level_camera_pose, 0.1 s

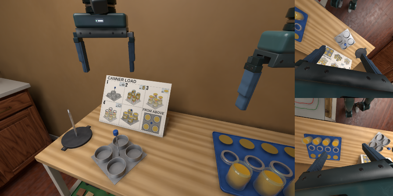R 239 132 221, 0 100 0, -100 0 -2, 110. L -102 103 355, 0 100 0, -100 0 -2, 110. Base. Head -1 29. Camera 559, 0 49 87, 100 0 0
R560533305500600500400500498110 L475526339500600500400500498110 B500500500 E500500

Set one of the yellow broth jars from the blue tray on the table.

L474526339 B515484519
